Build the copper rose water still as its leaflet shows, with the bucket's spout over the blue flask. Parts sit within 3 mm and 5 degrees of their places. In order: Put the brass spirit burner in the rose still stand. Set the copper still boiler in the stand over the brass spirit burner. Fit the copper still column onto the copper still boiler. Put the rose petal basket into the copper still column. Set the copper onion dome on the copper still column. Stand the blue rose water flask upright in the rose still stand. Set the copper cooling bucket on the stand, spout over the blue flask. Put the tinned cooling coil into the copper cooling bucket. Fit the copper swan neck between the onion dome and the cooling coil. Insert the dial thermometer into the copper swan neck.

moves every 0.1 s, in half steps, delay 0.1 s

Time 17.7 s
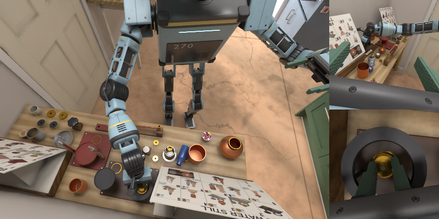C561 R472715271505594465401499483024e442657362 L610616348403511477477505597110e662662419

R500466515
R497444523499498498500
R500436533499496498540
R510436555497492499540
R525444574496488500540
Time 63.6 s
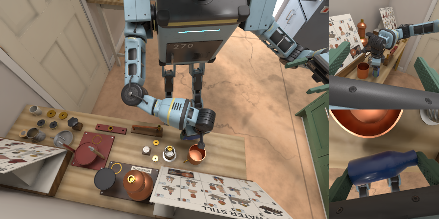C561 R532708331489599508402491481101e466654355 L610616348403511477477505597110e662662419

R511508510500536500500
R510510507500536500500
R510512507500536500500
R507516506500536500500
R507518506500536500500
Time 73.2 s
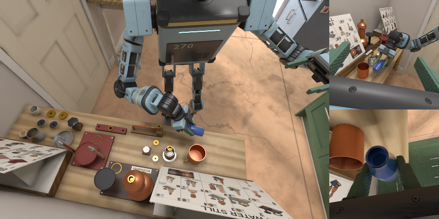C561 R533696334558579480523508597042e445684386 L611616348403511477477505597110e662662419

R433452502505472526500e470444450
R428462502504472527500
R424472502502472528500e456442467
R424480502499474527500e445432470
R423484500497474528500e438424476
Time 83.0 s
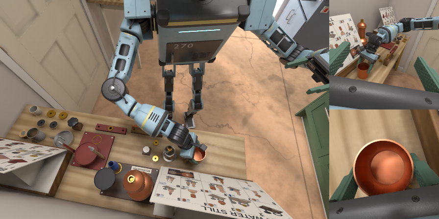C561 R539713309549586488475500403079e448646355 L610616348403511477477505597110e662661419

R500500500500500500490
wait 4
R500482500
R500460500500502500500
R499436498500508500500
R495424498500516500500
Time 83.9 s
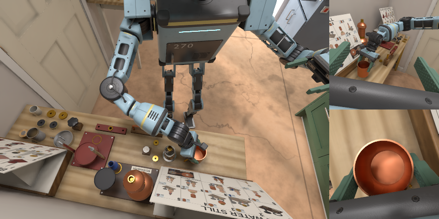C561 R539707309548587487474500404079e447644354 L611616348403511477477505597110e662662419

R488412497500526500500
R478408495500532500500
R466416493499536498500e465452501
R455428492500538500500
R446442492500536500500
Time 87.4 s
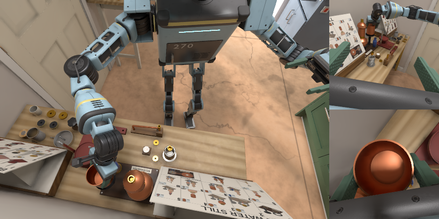C561 R435677277462586467435500576079e419625363 L610616348403511477477505597110e662662419

hold
hold
R501502497
R500506496500498500500
R500510496
R499510498
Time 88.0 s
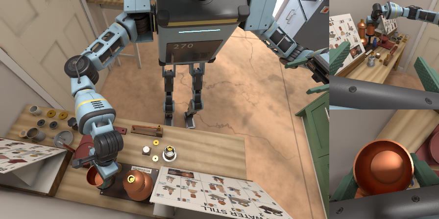C561 R435679277462587467434500575079e420625363 L610616348403511477477505597110e662662419

R500508500
R500508500
hold
hold
R501502502500500500515
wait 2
R500502500
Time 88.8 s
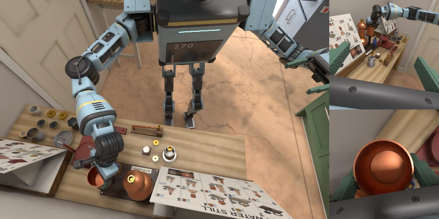C561 R435680276462587467434500575079e420626363 L610616348403511477477505597110e662662419

hold
hold
hold
hold
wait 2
R503482503
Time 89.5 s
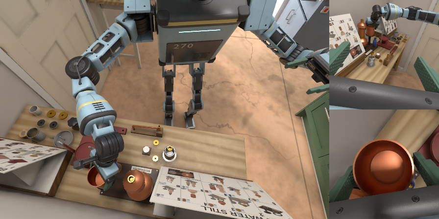C561 R435681276462587467434500575094e420627363 L610616348403511477477505597110e662662419

R510462508
R523442516499494498500
R538440525500486500460
R561454536500478500460
R583478546500470500463
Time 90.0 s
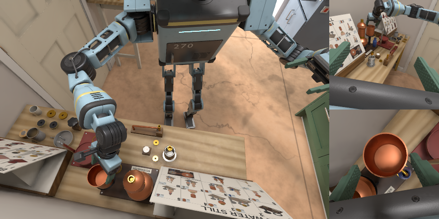C561 R439670280464586465431500572085e418623364 L610616348403511477477505597110e662662419

R589496550500466500500e490494507
R588508548500464500500
R584514543502462499500
R581516542502462499500
R578518541500462500500
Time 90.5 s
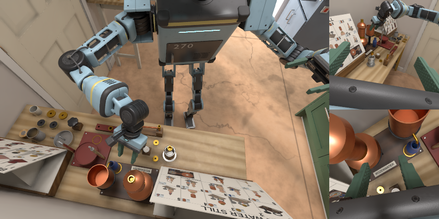C561 R464669294478587455410500544048e415622366 L610616348403511477477505597110e662662419

R578520541500462500500
R578524541500464500500e510506493
R578526541500464500500
R581528542500462500500
R583536546502462499500
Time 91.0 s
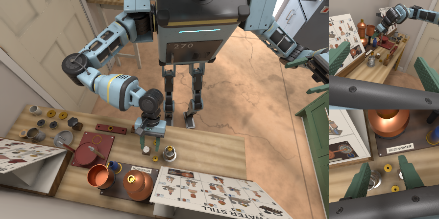C561 R486675305495586450401500510048e417625365 L611616348403511477477505597110e662661419

R580544545500466500500
R571550540500470500500
R548550529500478500500e520520491
R526540514500486500500
R509522505
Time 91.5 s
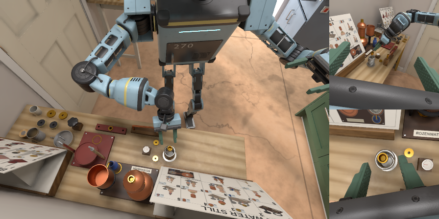C561 R503687315508587451401500483048e423631362 L611616348403511477477505597110e662662419

hold
hold
hold
R501516493
R502532486502498499500
R504542480
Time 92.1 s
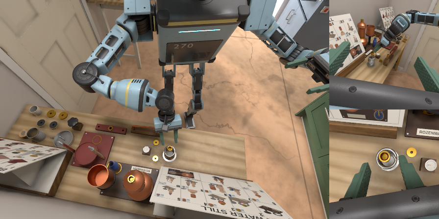C561 R504689315509586451402500482048e424633361 L611616348403511477477505597110e662661419

R504540476
R504534480
R502524486
R501512493
hold
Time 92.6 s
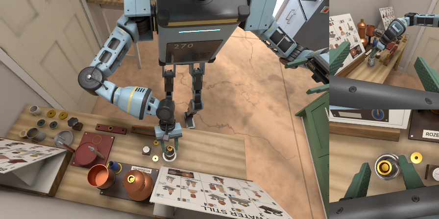C561 R505699310510587452402500481048e427638361 L611616348403511477477505597110e662662419

hold
R500500500500500500460
R500500500500500500460
R500500500500500500460
hold
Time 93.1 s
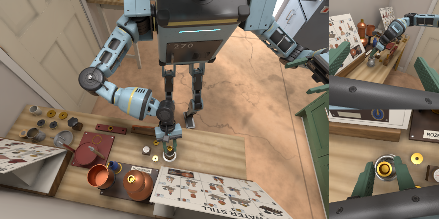C561 R505700310510587451402501481033e427638361 L611616348403511477477505597110e662661419

hold
hold
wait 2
R500480500
R500458500
R497434499500502500500e491464495
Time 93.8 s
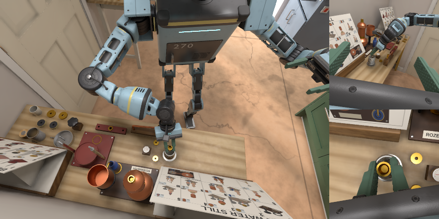C561 R505697310510587451402501481021e427637361 L610616348403511477477505597110e662662419

R492420502500504500500e489456496
R477406497500506500500e479452503
R460402494500508500500e468452512
R441408492499510498500e459454521
R427416489499512498500e452458531
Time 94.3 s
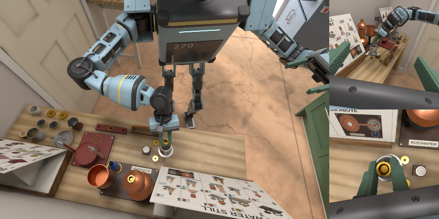C561 R498674309507587451401500486021e422626361 L611616348403511477477505597110e662662419

R415426488500512500500e449464539
R410430486498512501500
R406442486500512500500
R405446484500512500500
R404446478500512500500
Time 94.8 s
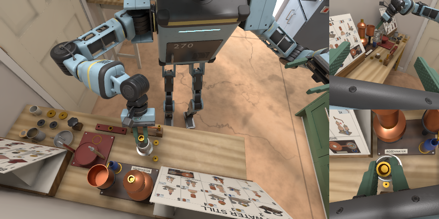C561 R477657306503587450400501496021e409617372 L611616348403511477477505597110e662661419

R405448471500514500500
R407452461500514500500
R411456450498512501500e493480510
R421460437498510501500
R430466424498510501500
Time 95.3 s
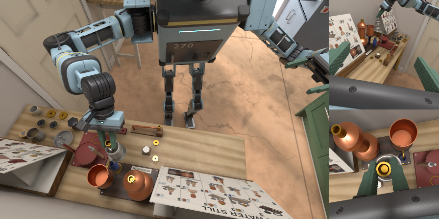C561 R452644296497587451400501508021e403613379 L610616348403511477477505597110e662661419

R440484417500510500500
R448500420500508500500
R466518445499506503500
R484530474
R497524493
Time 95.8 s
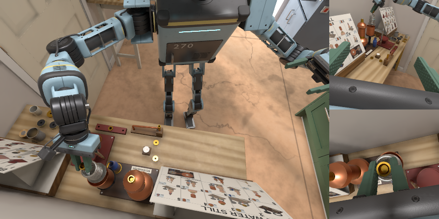C561 R436642276492587451401500516021e409612372 L610616348403511477477505597110e662661419

hold
hold
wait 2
R500506500501500497500
R499514498
R499520498
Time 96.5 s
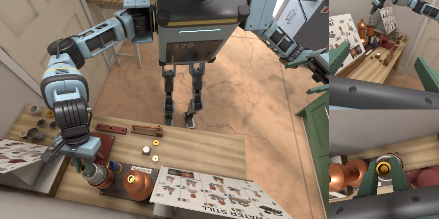C561 R436645276492587451401500516021e409613372 L611616348403511477477505597110e662661419

R500522500
R500530500
R500540500
R500546500
R500548500
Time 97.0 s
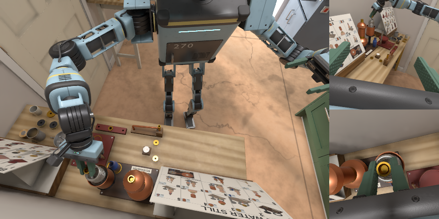C561 R436653276493587451401501516021e408616373 L610616348403511477477505597110e662661419

R500548500
R500546500
R500536500e498506501
R500526500
R499512503
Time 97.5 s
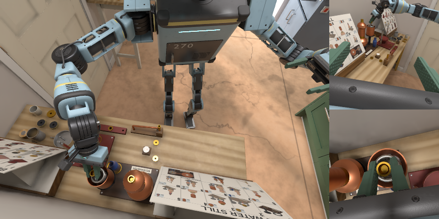C561 R436665276493587451401501516021e408620373 L610616348403511477477505597110e662662419

hold
hold
hold
R500502500502500499515
hold
hold
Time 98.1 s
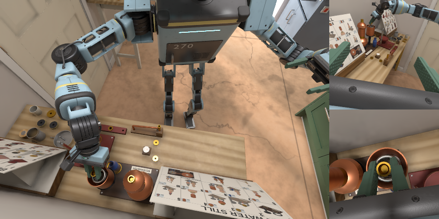C561 R436667276493587451401501516021e408621373 L611616348403511477477505597110e662662419

hold
hold
hold
R500482504
R504466514
R519470531
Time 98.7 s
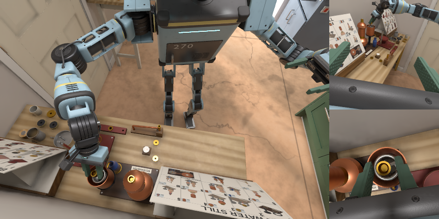C561 R436665276493587451401501516036e408620373 L610616348403511477477505597110e662662419

R535488548500500500505
R551508563
R561526571503502501500
R565536576504500500500
R566538577504500500500
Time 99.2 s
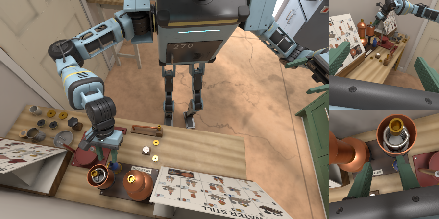C561 R448665292493587452401501516041e403620378 L610616348403511477477505597110e662662419

R565538576504500500500
R565540576e502510499
R565540576504500498500e507506492
R565540576504500500500
R567542575504500500500
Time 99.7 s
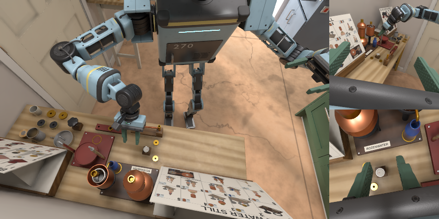C561 R466676313493589455401501517041e403623379 L610617348403511477477505597110e662662419

R567542575
R565542576504498500500
R565542574
R559538567
R552534560502500499500
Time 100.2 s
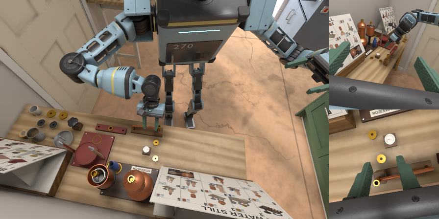C561 R483687333493590457401500516041e410630372 L610616348403511477477505597110e662662419

R542528549e535522475
R533522538502500499500
R518512520
R505504506
hold
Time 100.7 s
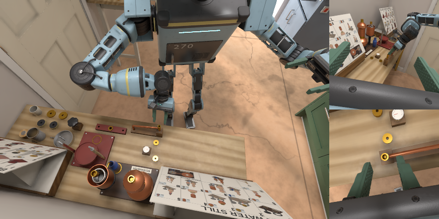C561 R492692343494590458401500516041e418636367 L611616348403511477477505597110e662662419

R500500500
R500502500
R499514494
R497528488
R495538485502502499500
R496540482
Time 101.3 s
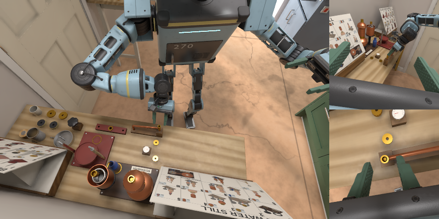C561 R492696342494591458401501516041e418638367 L611616348403511477477505597110e662662419

R497532484
R499522489
R500512496
hold
hold
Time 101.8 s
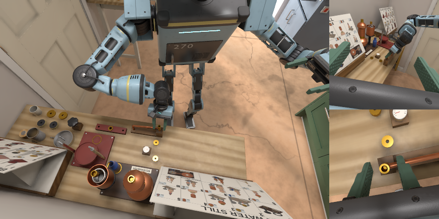C561 R491703339494591459401501517041e418641368 L610616348403511477477505597110e662662419

R498500501500500500460
hold
R500500500
hold
hold
hold
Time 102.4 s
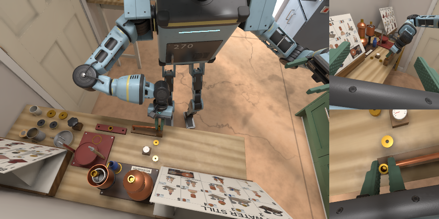C561 R491703339494591459401501517014e418641368 L610616348403511477477505597110e662662419

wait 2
R500480500
R499458498
R496438486e497462493
R492426473e494452492
R486418451
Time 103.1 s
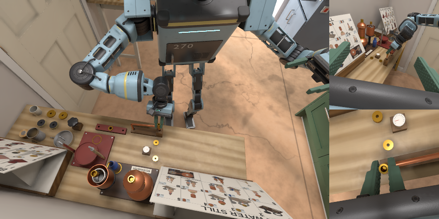C561 R490693337494591459401501516014e417637367 L610616348403511477477505597110e662662419

R481420434
R478420424
R479420421
R479420421
R478420422e507458490
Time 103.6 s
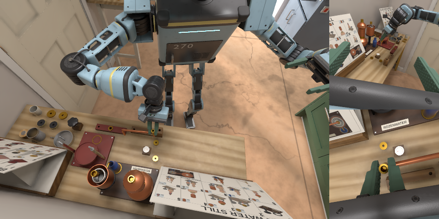C561 R485671318494591459401500516014e416625366 L610616348403511477477505597110e662662419

R478420422e512458488
R478420422e515462489
R478422422
R478424422
R477430420
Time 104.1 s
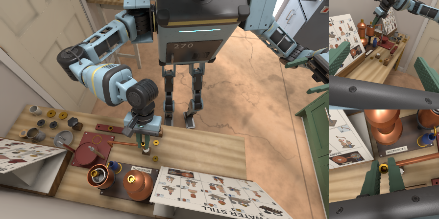C561 R479650297493591459401500516014e419614363 L610616348403511477477505597110e662661419

R477432416498502501500
R474446411
R475460412
R481486434
R489508461
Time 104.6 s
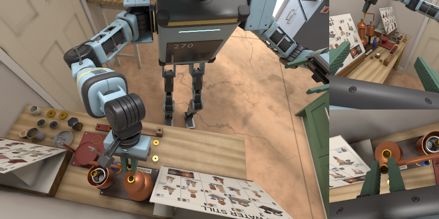C561 R473635274493591459402500517014e431607356 L610616348403511477477505597110e662661419

R494512483
R498504495
hold
hold
R500504500
R499506498500498500500
